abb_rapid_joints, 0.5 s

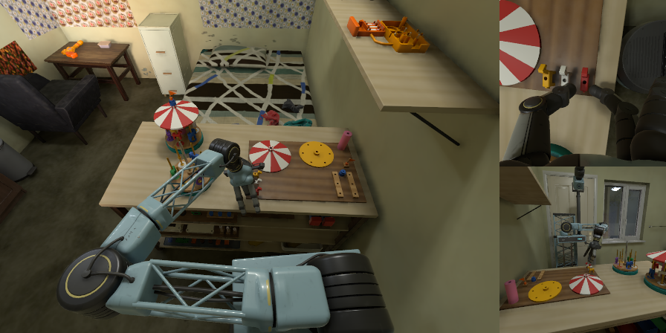R joints -88 90 -84 127 80 69 150, 530 149 88, 9 -35 -93, -99 8 -12, 22, tips 0 -24 176, 30 123 159, 0 22 178, -30 125 157. Torso joints 530. Camera 15 198 894, 61 -5 -79, -8 -100 0
MoveAbsJ [-88.0,89.6,-84.1,126.5,79.8,68.6,150.2], vmax, fine, tool0;
g_MoveTo 22.4;
Set_thumb [0.0,-23.9,175.7];
Set_index [30.3,122.7,158.9];
Set_middle [0.0,21.8,178.2];
Set_ring [-30.3,124.6,156.7];
Set_torso [529.8];

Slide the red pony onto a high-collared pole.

MoveAbsJ [-88.0,91.8,-81.1,126.2,83.3,67.5,150.4], vmax, fine, tool0;
Set_thumb [0.0,-24.4,175.9];
Set_index [30.3,125.1,156.6];
Set_middle [0.0,21.3,178.0];
Set_ring [-30.3,124.7,156.7];
Set_torso [534.4];
